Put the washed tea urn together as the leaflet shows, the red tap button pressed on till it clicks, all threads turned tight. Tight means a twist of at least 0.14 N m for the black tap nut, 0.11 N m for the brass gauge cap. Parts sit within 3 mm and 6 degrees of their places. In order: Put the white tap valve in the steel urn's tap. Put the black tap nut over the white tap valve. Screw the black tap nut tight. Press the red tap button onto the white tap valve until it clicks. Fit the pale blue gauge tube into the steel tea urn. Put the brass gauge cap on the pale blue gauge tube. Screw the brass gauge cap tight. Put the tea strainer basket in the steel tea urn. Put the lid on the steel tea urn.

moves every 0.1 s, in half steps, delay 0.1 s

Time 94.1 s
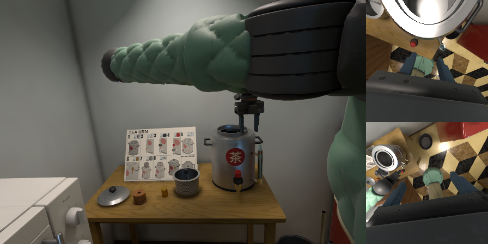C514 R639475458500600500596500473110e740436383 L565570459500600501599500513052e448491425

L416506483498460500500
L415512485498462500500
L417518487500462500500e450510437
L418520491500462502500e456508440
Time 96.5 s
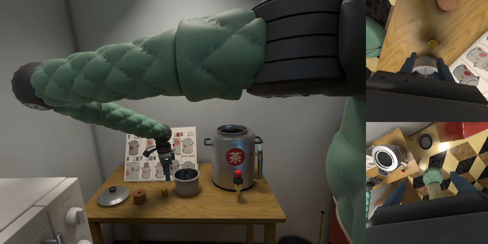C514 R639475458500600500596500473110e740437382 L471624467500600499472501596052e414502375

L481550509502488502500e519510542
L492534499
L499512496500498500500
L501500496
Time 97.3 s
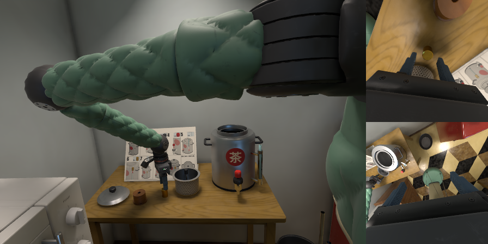C514 R639475458500600500596500473110e740437382 L468635469500600500464500593052e417503381

L500534500
L500538500
L500534498
L500522498
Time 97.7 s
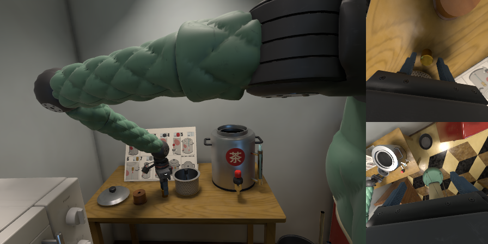C514 R639475458500600500596500473110e740437382 L468643470500600499464500593052e419505385

L499508496
L501500496
hold
hold
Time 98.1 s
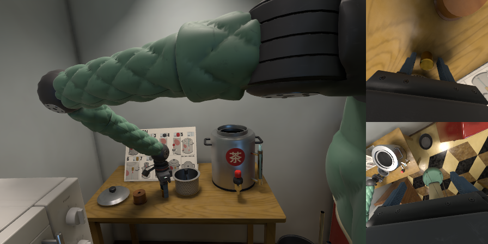C514 R639475458500600500596500473110e740437382 L467646469500600500464500593052e420506386

L502496500502500500460
L502496498502500500460
L502496498500500500460
L502496498500500500471
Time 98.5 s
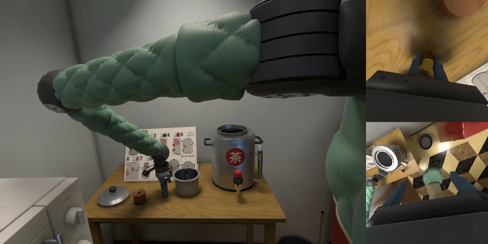C514 R639475458500600500596500473110e740437382 L467646469500600500464500593029e419506386

hold
hold
L501482496
L500466490
L504440475500502500500
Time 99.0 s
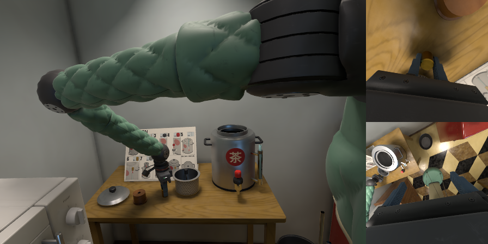C514 R639475458500600500596500473110e740437382 L468645469500600500464500593029e419506386

L510422460500504500500
L521406454500508500500
L533400454500510500500
L548400458498512500500
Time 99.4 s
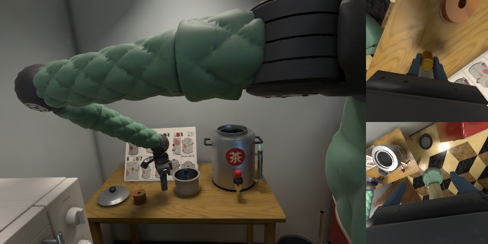C514 R639475458500600500596500473110e741437382 L469630463500600501467499595029e414502374

L560404466498514500500
L569410475498514500500
L576416478500512500500
L582420483500512500500
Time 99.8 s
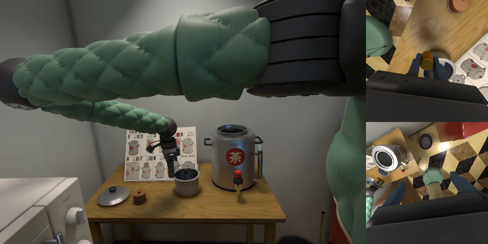C514 R640475458500600500596500473110e740437382 L481610456500600500477500597029e411499366

L589422486500514500500
L594430491500514500500
L594436493500512500500
L599438497500512500500e528496577
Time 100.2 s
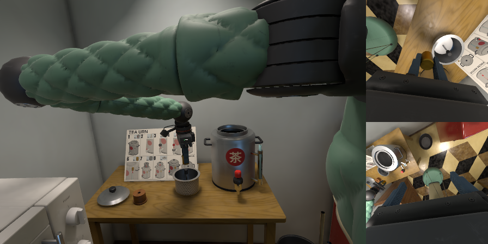C514 R639475458500600500596500473110e740437383 L499595453500600501486499599029e412499370

L601442500500514500500e533492584
L604446504500514500500e543490593
L604452504498512500500e550490598
L608454505500512498500e556486601
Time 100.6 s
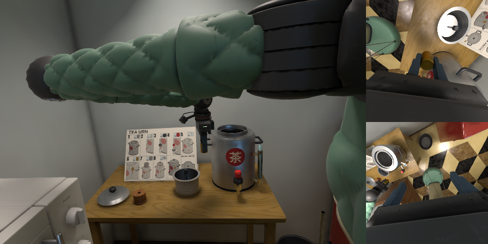C514 R639475458500600499596500473110e740437383 L520583454499600501496499600029e418498385

L610458507500514498500
L609464509500512500500
L611470511500512500500
L611478513500514500500e582488600
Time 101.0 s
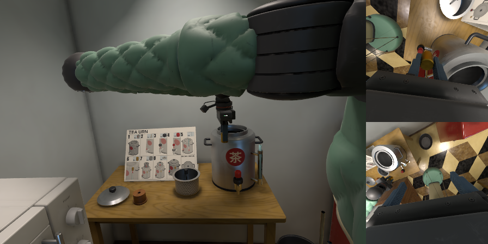C514 R639475458500600500596500473110e740437383 L543575456500600500505500600029e430495405

L609486513500514500500e590490597
L612496517502512500500e596496594
L608508516502512498500e594506585
L589526514500510498500e588514571
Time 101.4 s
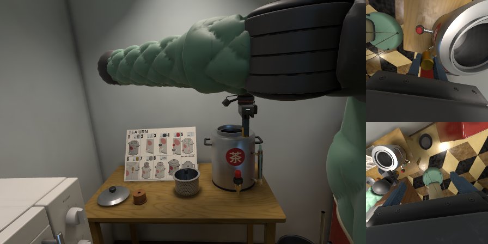C514 R639475458500600500596500473110e740437382 L567573460499600500514500599029e448493425

L566542510500506500500
L537544504
L514530500
L502512498
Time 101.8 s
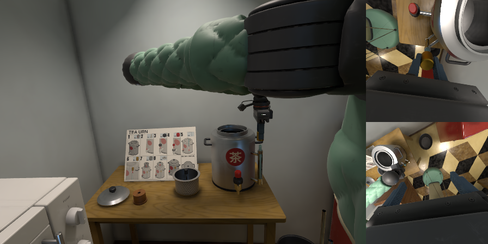C514 R640475458500600499596500473110e740436383 L581581463499600500519500598029e462496436

hold
hold
hold
L504498497
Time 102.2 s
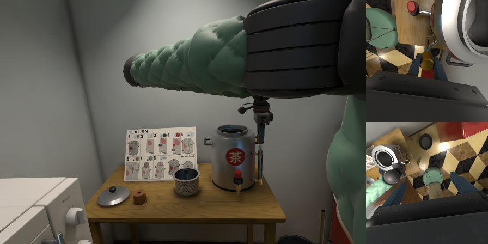C514 R639475458500600500596500473110e740436383 L581583463500600500519500598029e462497436

L502502498
L502504498
L502506498
L502506498
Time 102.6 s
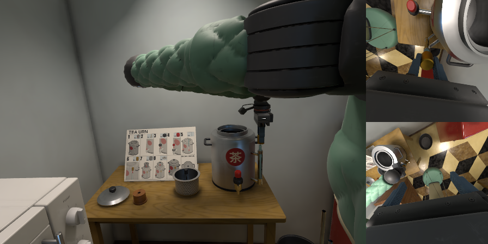C514 R640475458500600500596500473110e740436383 L582584463500600500519500598029e462497436

L502506498
L502506498
L502508498
L502508498
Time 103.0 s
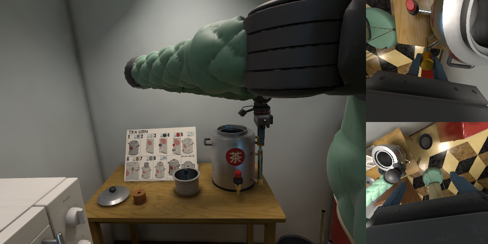C514 R639475458500600500596500473110e740436383 L582586463500600500519500598029e463498437

L500506498
L500506498
L501508496
L501508496
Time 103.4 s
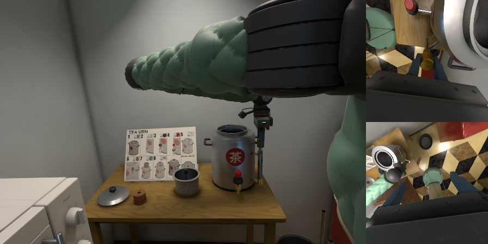C514 R639475458500600500596500473110e740436383 L582588463500600500519500598029e463499437

L502508498e511500508
L502508498e511500508
L502506498e509506507
L502504498
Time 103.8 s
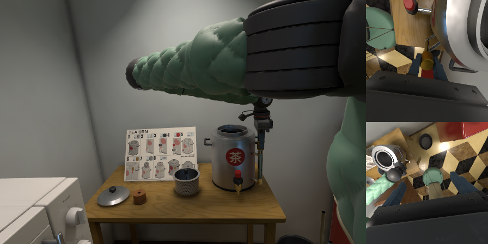C514 R639475458500600500596500473110e740437383 L582591463500600500519500598029e464500437

L500506498
L500506498
hold
hold
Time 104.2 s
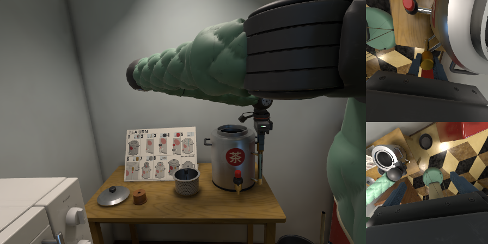C514 R639475458500600500596500473110e740437383 L582592463500600500519500598029e464501437

L502498498
hold
L502498498500504500500
L502498498500526500500
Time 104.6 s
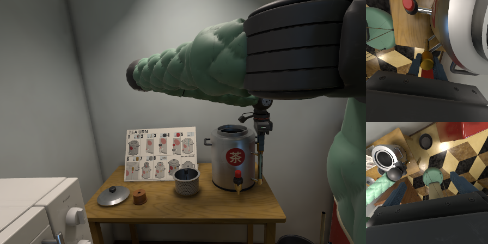C514 R639475458500600500596500473110e740437383 L582593463500600500519500598029e464501437

L502498498500554500500
L502498498500578500500e509496507
L502498498500596500500
L501498496500604500500e511488508
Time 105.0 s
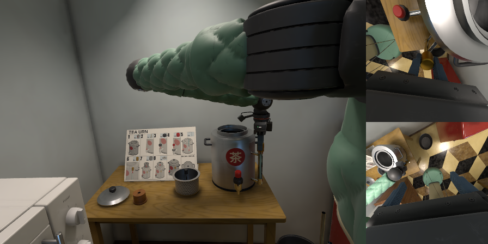C514 R639475458500600500596500473110e740437383 L582593463500600500552500585029e464500437

L501498496500604500500
L501498496500606500500
L501498496500606500500e509494507
L501498496500606500500
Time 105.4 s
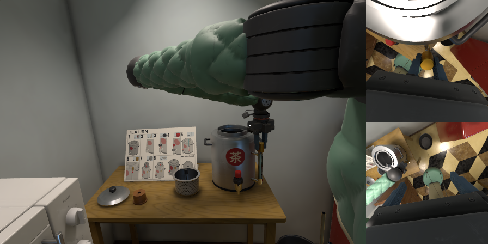C514 R639475458500600500596500473110e740437383 L582593463500600500597500526029e464498438

L499498496500604500500e516490510
L500498498500604500500
L500498498500606500500
Re494508511 L500498498500604500500e513494508
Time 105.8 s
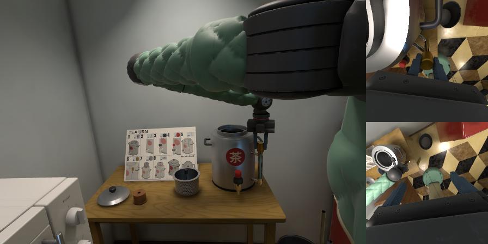C514 R640475458500600500596500473110e740436383 L582593463500600500586500450029e465495438

L500498498500606500500
L500498498500604502500e516492510
L500498498500606502500
L500498498500606500500e513492508
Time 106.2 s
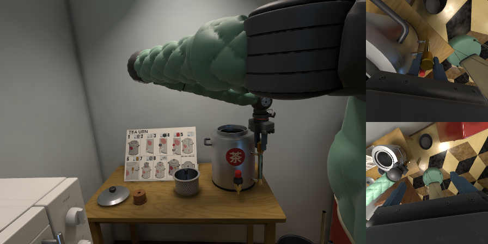C514 R639475458500600500596500473110e740436383 L582593463500600500527500404029e466493439

L500498498500606500500
L500498498500604500500
L500498500500604500500e518496509
L500498500500606502500
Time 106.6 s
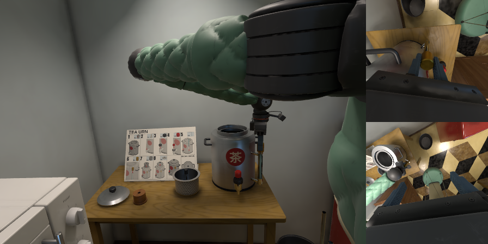C514 R639475458500600500596500473110e740437383 L582593463500600500452500412029e466491439

L502498500500606500500e516492510
L502498500500606500500
L502498500502602500500e518494509
L502498500502582500500
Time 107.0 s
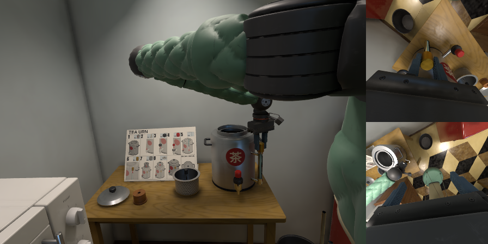C514 R639475458500600500596500473110e740436383 L582593463500600500404500472029e467489440

L502498500500560500500
L502498500500534500500
hold
hold
